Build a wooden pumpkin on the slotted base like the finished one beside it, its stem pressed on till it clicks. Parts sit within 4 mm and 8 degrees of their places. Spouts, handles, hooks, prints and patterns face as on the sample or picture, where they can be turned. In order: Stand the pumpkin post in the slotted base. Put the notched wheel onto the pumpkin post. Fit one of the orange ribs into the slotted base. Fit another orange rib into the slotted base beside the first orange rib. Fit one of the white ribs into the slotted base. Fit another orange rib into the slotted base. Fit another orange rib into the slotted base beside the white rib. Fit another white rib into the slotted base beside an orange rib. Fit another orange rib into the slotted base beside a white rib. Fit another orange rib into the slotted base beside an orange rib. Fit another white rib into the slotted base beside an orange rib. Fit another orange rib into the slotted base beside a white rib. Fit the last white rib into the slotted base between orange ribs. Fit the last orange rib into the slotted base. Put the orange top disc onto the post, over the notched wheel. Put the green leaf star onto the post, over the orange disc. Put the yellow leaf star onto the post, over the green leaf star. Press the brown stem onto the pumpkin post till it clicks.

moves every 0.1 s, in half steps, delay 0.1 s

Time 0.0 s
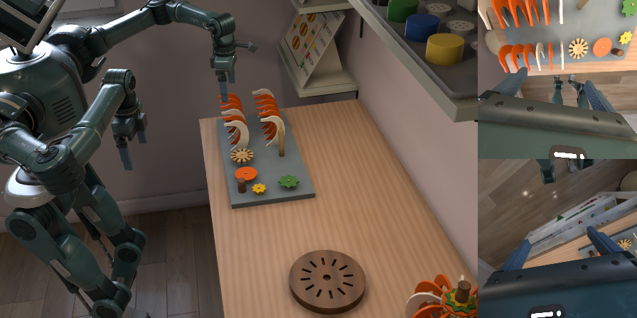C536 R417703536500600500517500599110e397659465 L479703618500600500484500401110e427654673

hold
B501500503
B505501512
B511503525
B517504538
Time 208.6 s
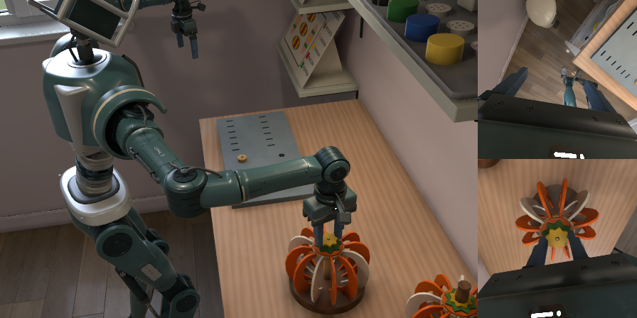C536 R536724470499600500409499459040e463668453 L440703695501600500550499414110e366659697

R500508500
R500506500
hold
hold
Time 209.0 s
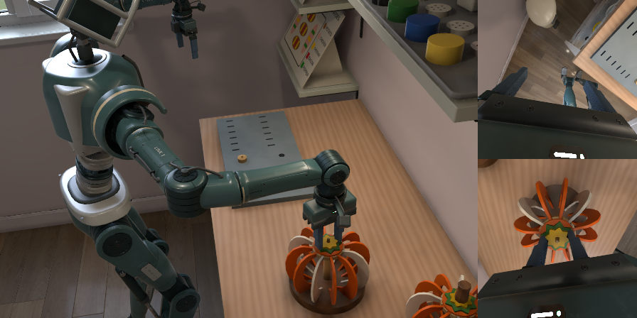C536 R536725470499600500409500459040e463668453 L440703695501600500550499414110e366659697

R500502500500500500510
hold
hold
hold
R500492500
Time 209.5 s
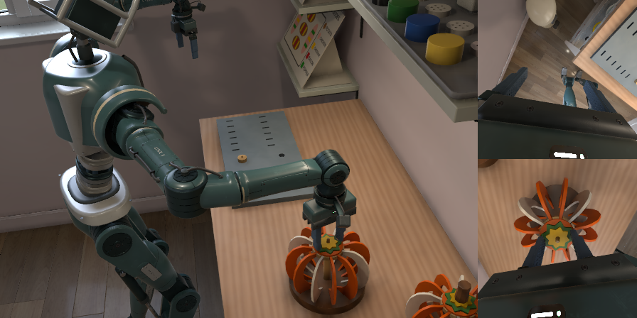C536 R536725470500600500409500459050e463668453 L440703695501600500550499414110e366659697

R498474501
R487462523500490500500
R468464560500478500500
R452480590500466500500
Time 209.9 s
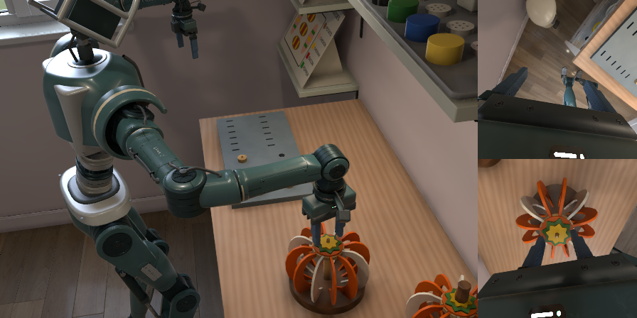C536 R534720473500600500411500454050e462667452 L440703695500600500550500414110e366659697

R444498604500458500500
R442512605500452500500
R441520603501450502500
R441526603501448502500
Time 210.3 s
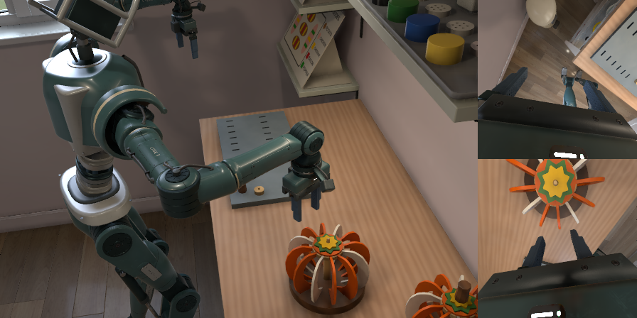C536 R522720494500600499429499429050e461667452 L440703695501600500550500414110e366659697

R442528605503446501500
R442528605503444501500
R443530602500444500500
R445530601500444500500
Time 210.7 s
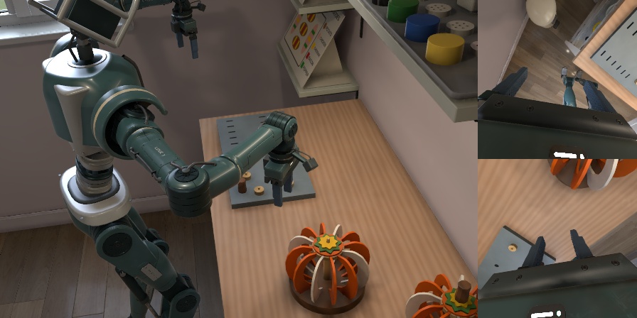C536 R509726516500600500463500407050e467670456 L440703695501600500550500414110e366659697

R445532601501446502500
R443532602501448502500e563528551
R442534600500450500500e564532561
R445532601502454499500
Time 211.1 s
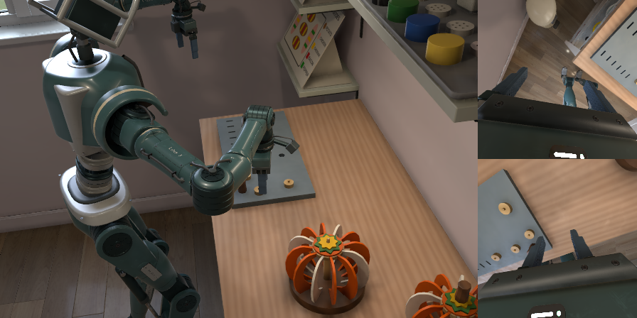C536 R498732534499600499497499400050e477675463 L440703695500600500550500414110e366659697

R442536600501458502500
R451530587500466500500
R464522561500478500500
R478512536500488500500
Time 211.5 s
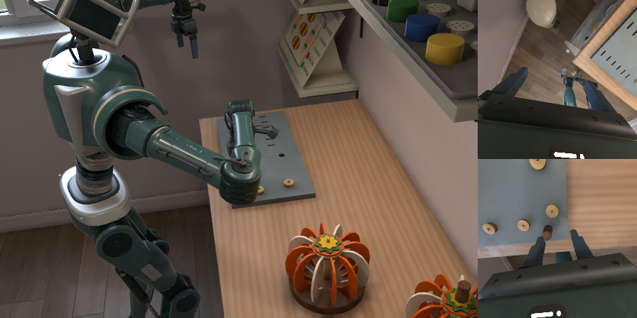C536 R486739556500600499529499404050e491685483 L440703695500600500550500414110e366659697

R491506514
hold
hold
hold
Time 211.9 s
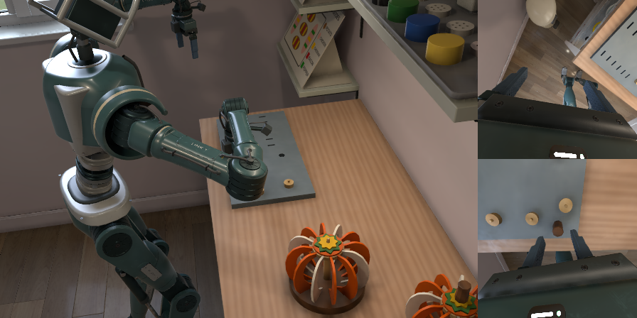C536 R484741559500600499532499405050e491686485 L440703695501600500550499414110e366659697

hold
R500504500500492500500
R502508499500486500500
R502518499500486500500
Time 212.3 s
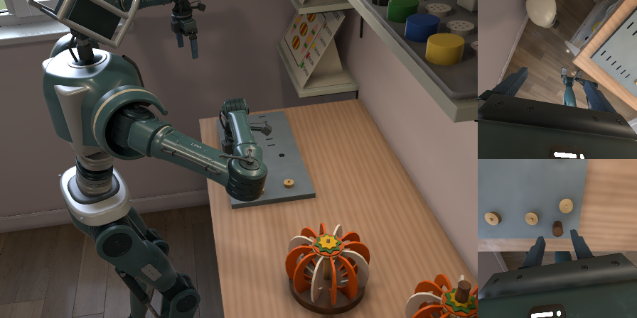C536 R484741559500600499536499407050e491686485 L440703695501600500550499414110e366659697

R501528497500490500500
R500536500
R500538500
R500534500
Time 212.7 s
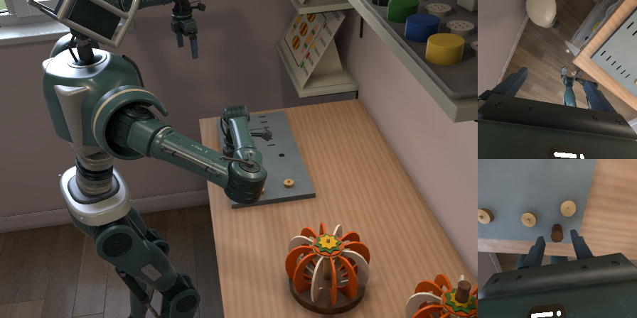C536 R484747559499600499541499409050e491688485 L440703695501600500550499414110e366659697

R499528498
R500518500
R500512500502500499460
R500506500500500500460
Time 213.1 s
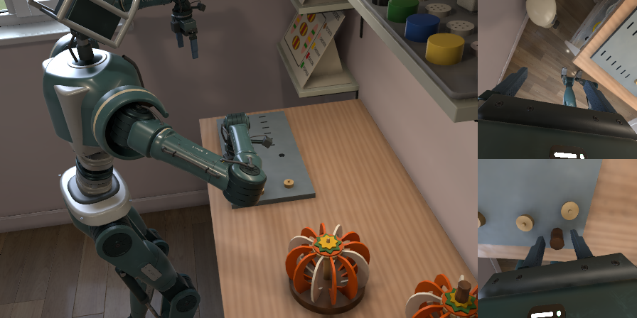C536 R484752559500600499541500409050e490691485 L440703695501600500550499414110e366659697

R500502500500500500460
R501500502500500500461
hold
hold
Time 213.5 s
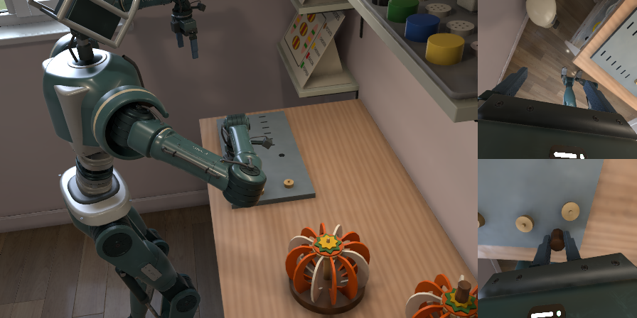C536 R484753559500600500541500409025e490691485 L440703695501600500550499414110e366659697

R500496500
R499480498500502500500
R503462492500506500500
R519444467500518500500
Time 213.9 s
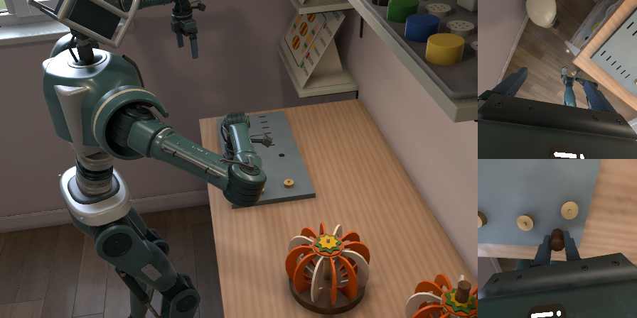C536 R485749558500600500539500408024e490689484 L440703695501600500550499414110e366659697

R536434439501530502500
R548438419501540502500
R552448410500546500500
R554456404500552500500
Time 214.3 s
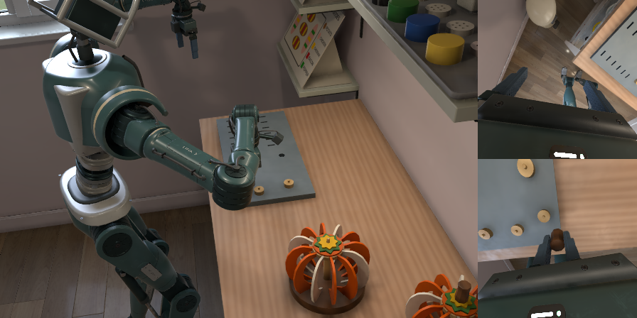C536 R492738545499600500518500402024e485682473 L440703695501600500550499414110e366659697

R555462403500556500500
R555464403498556501500
R555466403498558501500
R555468401499558498500
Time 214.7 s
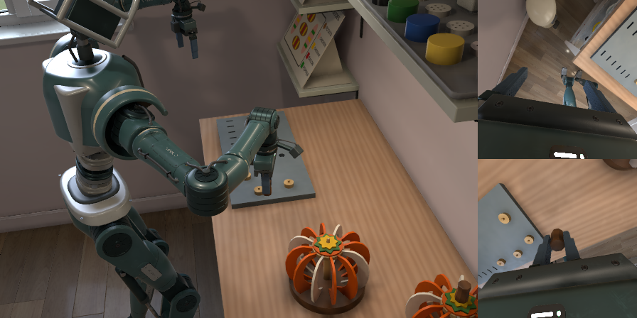C536 R504729525499600500478500403024e472673459 L440703695501600500550499414110e366659697

R555470401499558498500
R555472401498558501500
R555474401498558501500
R556474401500554500500
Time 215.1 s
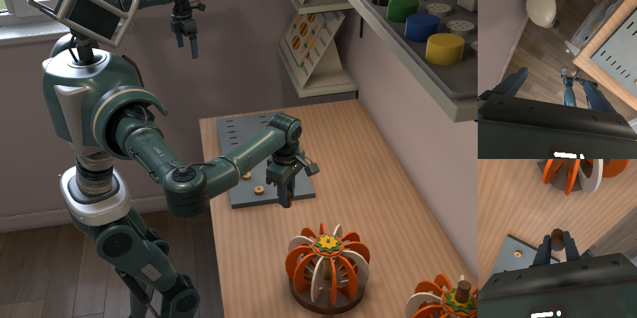C536 R516723504499600500439499421024e463667453 L440703695501600500550499414110e366659697

R556474401499550498500
R555476401498546501500
R553478407498540501500
R541484427500530500500
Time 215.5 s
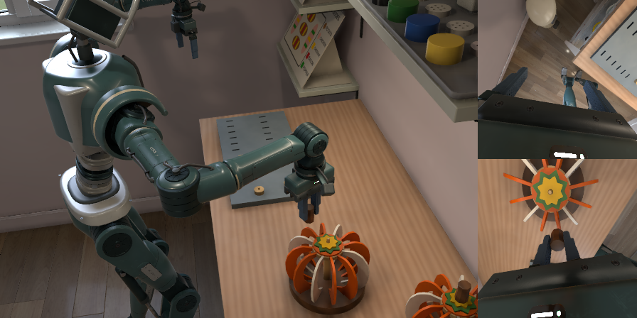C536 R528717484499600501415499448024e460666452 L440703695501600500550499414110e366659697

R527488452499518498500
R513494477
hold
hold
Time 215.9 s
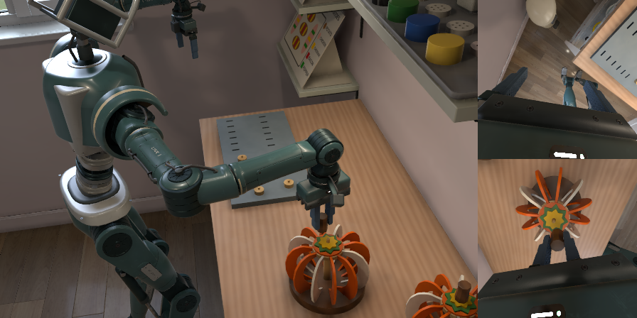C536 R533715475499600500409500458024e462667452 L440703695501600500550499414110e366659697

hold
R506502490
R513502477500498500500
R514506475500496500500
